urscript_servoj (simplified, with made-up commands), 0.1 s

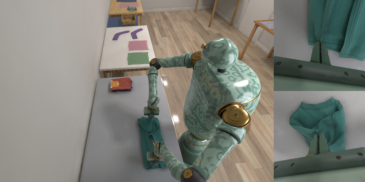R joints 75 29 -112 106 -144 77 -24, 374 -110 94, 10 1 -99, -99 0 -10, 4. L joints 69 42 -115 103 60 -65 11, 398 213 44, 24 1 -97, -97 1 -24, 2. Torso joints 447. Base. Camera 480 630 1135, -2 -71 -70, -100 6 -4
right: servoj([1.3061, 0.5029, -1.9551, 1.8504, -2.5128, 1.3491, -0.4125])
right: rq_move(247)
left: servoj([1.2064, 0.7287, -2.0020, 1.7980, 1.0468, -1.1259, 0.1941])
left: rq_move(250)
set_torso([0.447])
set_base([0.000, 0.000, 0.0000])

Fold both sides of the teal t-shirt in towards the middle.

right: servoj([1.2570, 0.4967, -2.0034, 1.9021, -2.6958, 1.3563, -0.2795])
right: rq_move(251)
left: servoj([1.1434, 0.7507, -1.9951, 1.8510, 0.8539, -1.1588, 0.3263])
left: rq_move(255)
